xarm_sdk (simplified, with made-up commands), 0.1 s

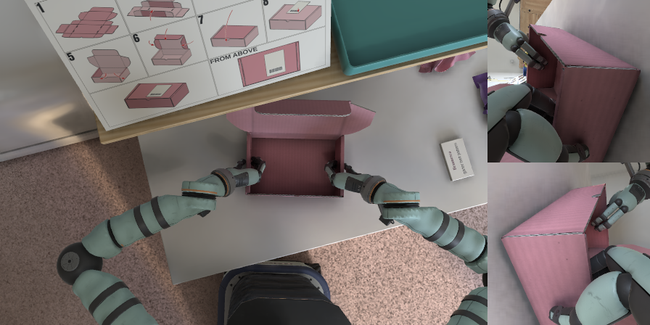R 543 -112 45, 57 2 -82, 2 100 5, 11, tips 12 27 104, 17 51 105, 4 52 104. L 545 113 47, 57 -4 -82, 1 100 -4, 11, tips 12 -27 104, 16 -50 104, 3 -51 104. Base. Camera 438 121 1184, 9 0 -100, 3 -100 0
right.set_servo_cartesian([542.8, -112.2, 45.4, 176.9, 34.7, 176.9])
right.set_gripper_position(118)
right.move_thumb(11.6, 27.5, 103.8)
right.move_index(16.6, 50.6, 104.8)
right.move_middle(3.9, 51.9, 104.4)
left.set_servo_cartesian([544.9, 112.5, 47.2, -177.0, 34.6, -179.0])
left.set_gripper_position(121)
left.move_thumb(12.3, -26.6, 103.9)
left.move_index(16.0, -50.4, 103.7)
left.move_middle(2.9, -50.8, 104.2)
base.move(0.0, 0.0, 0.0)

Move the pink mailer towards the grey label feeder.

right.set_servo_cartesian([537.6, -112.4, 84.9, 176.3, 34.1, 176.1])
right.set_gripper_position(259)
right.move_thumb(12.6, 18.5, 103.8)
right.move_index(17.6, 60.6, 104.8)
right.move_middle(3.9, 60.9, 104.4)
left.set_servo_cartesian([540.6, 116.3, 85.7, -176.4, 34.0, -178.2])
left.set_gripper_position(402)
left.move_thumb(12.3, -12.6, 104.9)
left.move_index(17.0, -67.4, 105.7)
left.move_middle(2.9, -64.8, 105.3)
base.move(0.2, 0.0, 0.0)
